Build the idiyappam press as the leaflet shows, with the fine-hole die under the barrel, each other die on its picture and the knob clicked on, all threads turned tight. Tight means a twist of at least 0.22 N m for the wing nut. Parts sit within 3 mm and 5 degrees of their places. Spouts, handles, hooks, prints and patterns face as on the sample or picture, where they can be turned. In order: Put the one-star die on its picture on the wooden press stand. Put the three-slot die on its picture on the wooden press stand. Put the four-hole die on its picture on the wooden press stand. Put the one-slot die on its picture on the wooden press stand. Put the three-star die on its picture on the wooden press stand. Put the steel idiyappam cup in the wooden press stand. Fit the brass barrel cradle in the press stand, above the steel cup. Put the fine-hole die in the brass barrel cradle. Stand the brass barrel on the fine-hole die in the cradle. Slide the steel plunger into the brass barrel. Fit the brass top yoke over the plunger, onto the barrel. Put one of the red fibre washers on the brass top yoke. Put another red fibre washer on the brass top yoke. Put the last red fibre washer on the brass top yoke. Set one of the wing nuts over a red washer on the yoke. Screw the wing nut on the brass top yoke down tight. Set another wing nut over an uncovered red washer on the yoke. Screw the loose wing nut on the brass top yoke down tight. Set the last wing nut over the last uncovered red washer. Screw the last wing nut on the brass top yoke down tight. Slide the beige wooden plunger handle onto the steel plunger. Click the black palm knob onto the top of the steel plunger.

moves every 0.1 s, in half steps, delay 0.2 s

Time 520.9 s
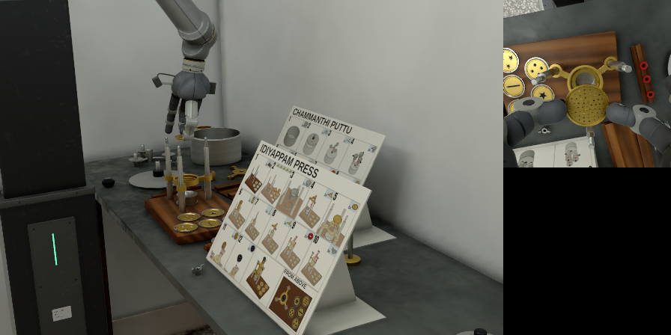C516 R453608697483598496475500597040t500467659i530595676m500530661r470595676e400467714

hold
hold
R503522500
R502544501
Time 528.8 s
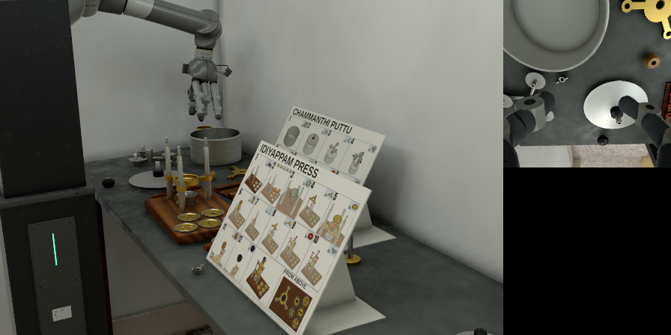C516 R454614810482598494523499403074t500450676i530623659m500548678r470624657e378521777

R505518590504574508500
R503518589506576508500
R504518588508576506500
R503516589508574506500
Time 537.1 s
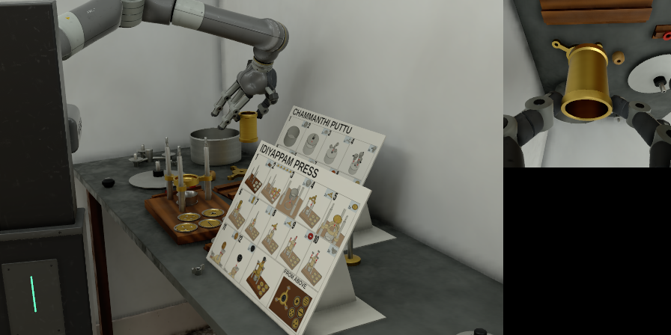C516 R489604754474586543414500448051t500461676i530599675m500535678r470595676e414520711

R501496498 B442497557
B445497553
R500498500 B452498546
B463498536
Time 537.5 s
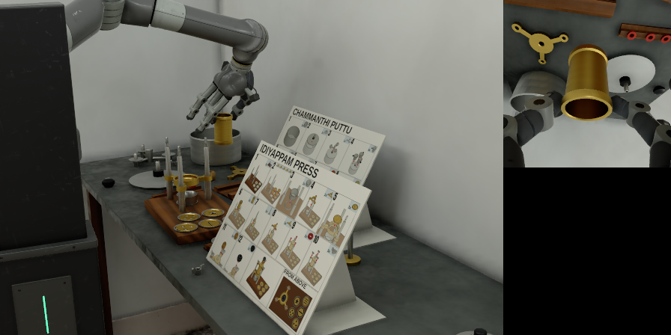C516 R474604747468586539423500437051t500461676i530599675m500535678r470595676e404520692

B476499523
R500500503 B490499508
R503500500
hold
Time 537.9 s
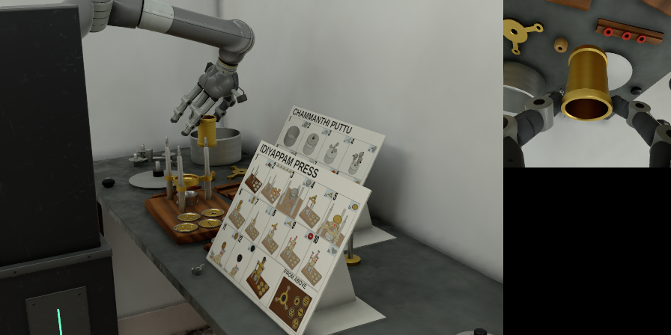C516 R466604743465587536428500431051t500461676i530599675m500535678r470595676e401520683

hold
hold
hold
hold
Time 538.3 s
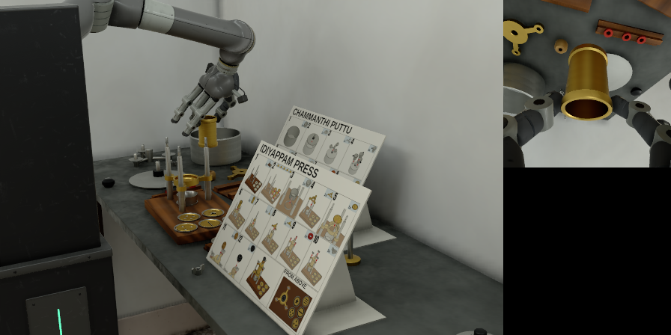C516 R467604743465586536428500431051t500461676i530599675m500535678r470595676e402520683

hold
R497488485500490500500 B500500500
R492478470500478500500
R489464451500464500500
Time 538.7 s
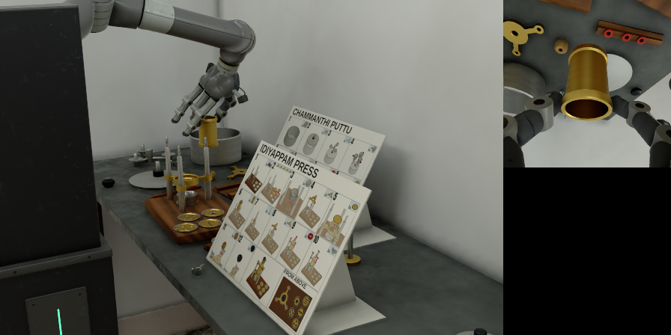C516 R466603741464587534432500427051t500461676i530599675m500535678r470595676e402519683

R485454437500452500500
R480442424500440500500
R477436415499432502500
R475436411499428502500
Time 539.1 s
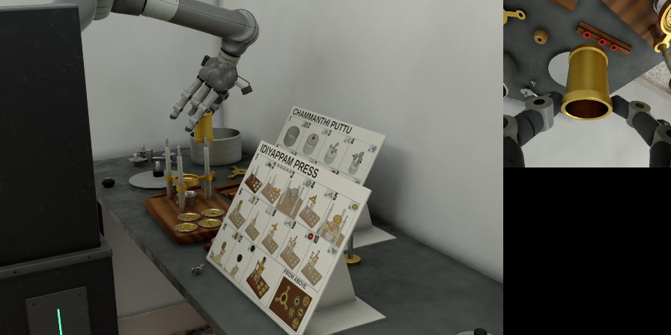C516 R463595729455587522458501409051t500461676i530599675m500535678r470595676e406508677

R475442409499428502500
R475456411497430500500
R476472420497436500500
R479494435499448502500
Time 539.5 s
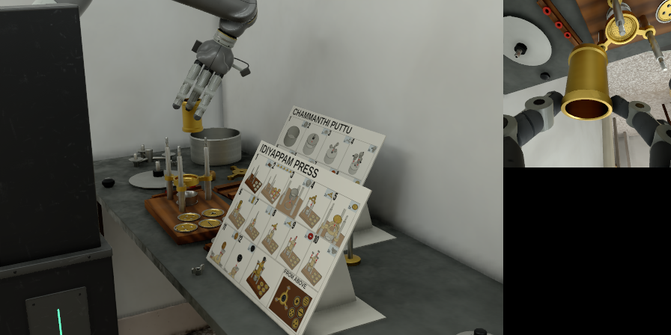C516 R457583706451587493516501401051t500461676i530599675m500535678r470595676e407494669

R485514453499460502500
R492540472497476500500
R496564486497490500500
R498584496
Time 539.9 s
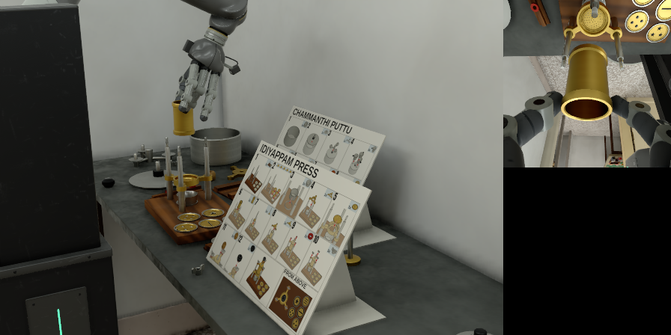C516 R454586698454587481539501408051t500461676i530599675m500535678r470595676e405490667

R500592500
R500576500
R501550498
R501522498
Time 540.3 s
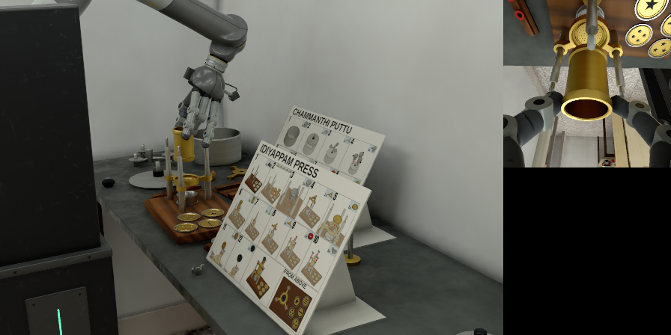C516 R454607697454586480540500408051t500461676i530599675m500535678r470595676e407500673

hold
hold
hold
hold
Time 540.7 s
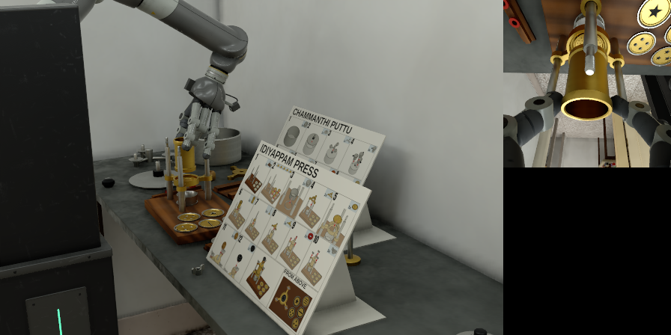C516 R454608697454587480540500408051t500461676i530599675m500535678r470595676e407502674

R500516500
R500534500500500503500
R500536500
R501524498
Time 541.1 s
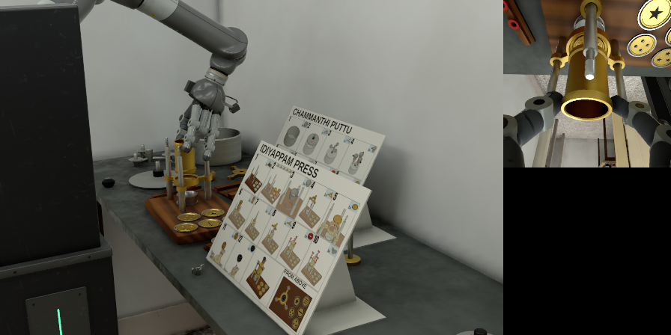C516 R454612697453586480540500408051t500461676i530599675m500535678r470595676e408504675

R498510499
hold
R500498500
hold
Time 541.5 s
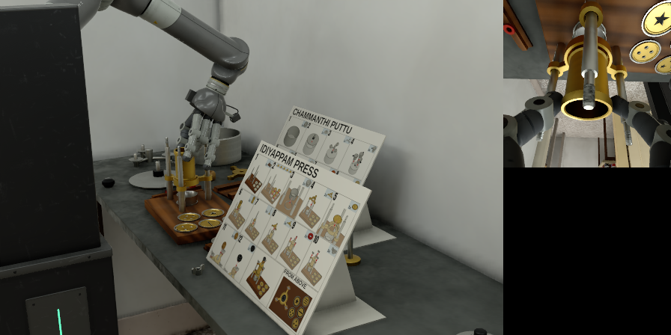C516 R454616697453586480540501408051t500461676i530599675m500535678r470595676e409506675

R500498500t500516496i500499500m500477494
Rt500505499m500492499
Rt500499500i500501500m500501500
Rt500498500i500501500m500502500
Rt500497500m500503500
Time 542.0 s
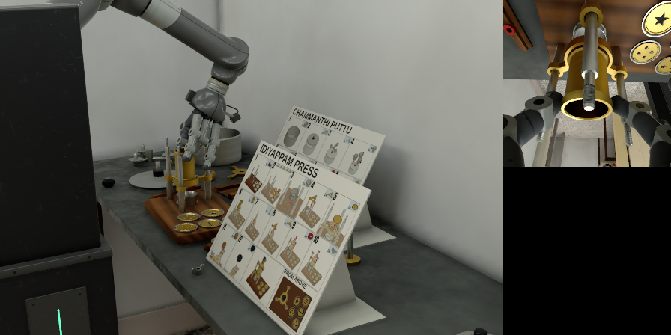C516 R454616697453586480540501408053t500460676i530599675m500537678r470595676e409506675

Rt500496500m500503500
Rt500495500i500512492m500504500r500514493
Rt500497500i500514491r500517491
Ri500515490r500520488
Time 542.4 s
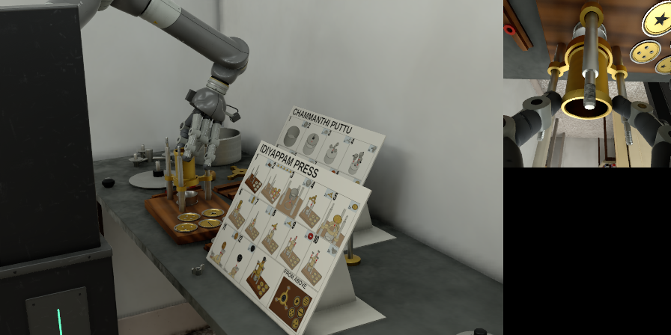C516 R454616697453586480540501408060t500457676i530601674m500540678r470597675e409506675

Ri500515489r500517488
Ri500512491r500513490
Rr500508493
Ri500504496r500504496
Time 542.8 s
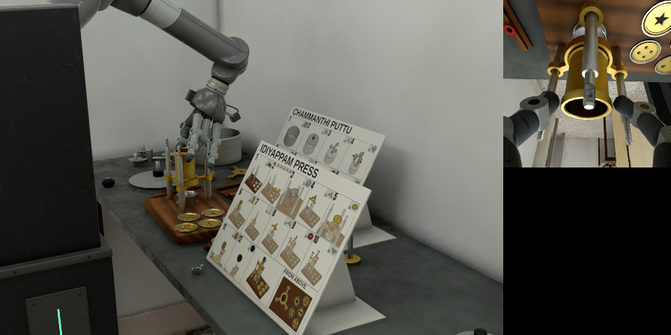C516 R454616697453586480540501408063t500455676i530618662m500542678r470618662e409506675

hold
Ri500501499
R500498500r500501500
R500480500i500503497r500501500
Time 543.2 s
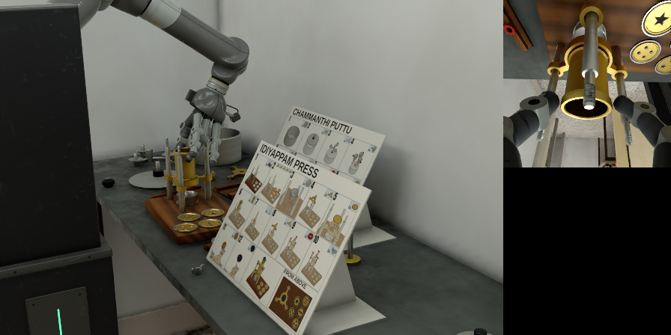C516 R454616697453586480540501408063t500455676i530621661m500542678r470624657e409506675

R501460498i500504496
R504442495
R508434491
R529438472501498496500e498466480
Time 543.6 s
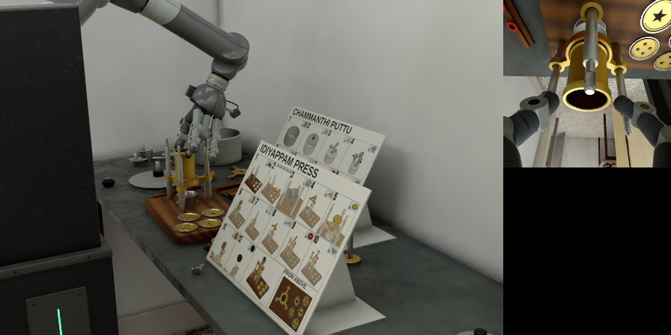C516 R454610697453586480540501408063t500455676i530621661m500542678r470625657e408502673

R555446450502498491500
R574452434503498490500
R585454423503498487500
R588458420503498487500
